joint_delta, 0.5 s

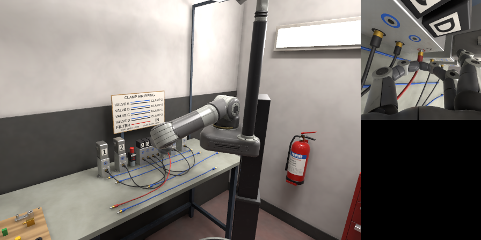R joints -58 100 -56 122 116 16 18, 494 -242 83, 25 -77 -59, -23 -63 74, 0, tips 0 -14 159, 30 95 177, 0 4 160, -30 95 176. Torso joints 989. Base. Camera -36 1106 720, 29 -92 -27, -95 -30 2

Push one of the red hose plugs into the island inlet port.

R492503502503505498504500t500523483m500468471r500500500 B500500500
